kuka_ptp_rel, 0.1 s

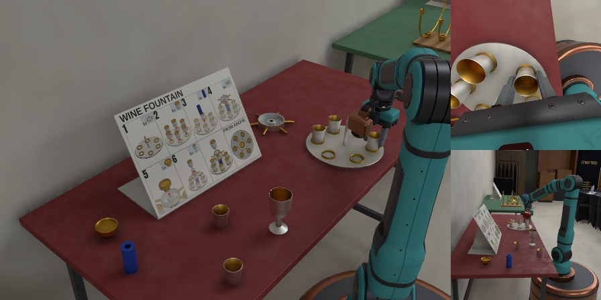R joints 82 -7 124 0 63 -142, 125 -474 43, 0 0 -100, -87 50 0, 42. Camera 214 928 899, 23 -80 -56, -96 -27 -1

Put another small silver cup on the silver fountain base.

PTP_REL {A1 -0.10, A2 0.06, A3 0.02, A4 -0.07, A5 -0.04, A6 0.13}
GRIP(64.4)
